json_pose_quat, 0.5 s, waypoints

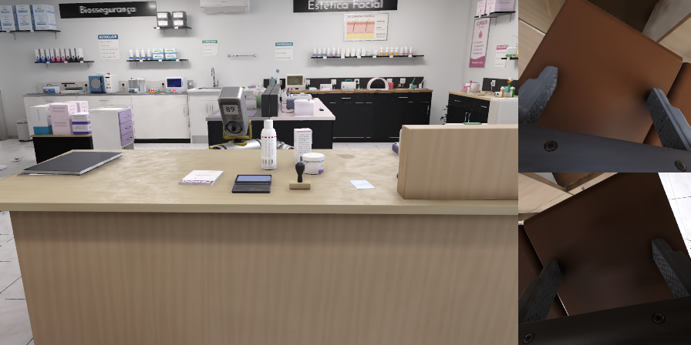R 82 -422 687, 82 57 -8, -18 12 -98, 91. L 255 -177 685, -11 -98 -15, 25 -17 95, 90. Camera 1740 -1332 1305, -73 63 -26, 66 75 -2
{"right": {"position": [0.082, -0.422, 0.687], "rotation": [0.629, -0.613, 0.404, -0.254], "gripper": 0.091}, "left": {"position": [0.255, -0.177, 0.685], "rotation": [0.641, 0.756, 0.061, -0.121], "gripper": 0.090}}

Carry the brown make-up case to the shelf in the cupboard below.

{"right": {"position": [0.088, -0.415, 0.646], "rotation": [0.632, -0.617, 0.396, -0.251]}, "left": {"position": [0.244, -0.183, 0.646], "rotation": [0.642, 0.754, 0.051, -0.130]}}
